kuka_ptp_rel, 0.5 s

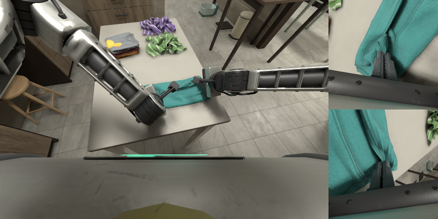R joints 82 55 -113 122 -156 49 -8, 464 -166 865, 64 22 -74, 72 16 67, 2. L joints 98 6 -129 128 -142 84 72, 371 38 875, 68 1 -74, -66 -43 -61, 3. Torso joints 414. Base. Head 0 62. Camera 104 0 1268, 47 0 -88, 0 -100 0

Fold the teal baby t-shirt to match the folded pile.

R: PTP_REL {A1 0.53, A2 -0.08, A3 0.21, A4 0.17, A5 0.93, A6 0.29, A7 -0.46}
R: GRIP(13.2)
L: PTP_REL {A1 0.41, A2 0.66, A3 0.04, A4 0.04, A5 0.04, A6 -0.58, A7 -0.56}
L: GRIP(13.7)
